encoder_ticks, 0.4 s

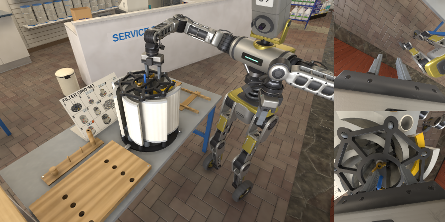R joints 118 52 -114 85 -73 89 -5, 489 -317 372, 1 1 -100, -58 82 0, 59. L joints 113 64 -92 124 -71 100 12, 337 242 391, 0 0 -100, -77 -64 0, 39. Torso joints 486. Base. Camera 945 510 887, -42 -65 -63, -83 55 0
3385,2642,755,3020,1215,3065,1986,59,3334,2778,998,3464,1237,3181,2180,39,486,0,0,2048

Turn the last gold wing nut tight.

3430,2710,723,3098,1206,3068,1993,60,3333,2779,998,3464,1237,3181,2179,39,486,0,0,2048
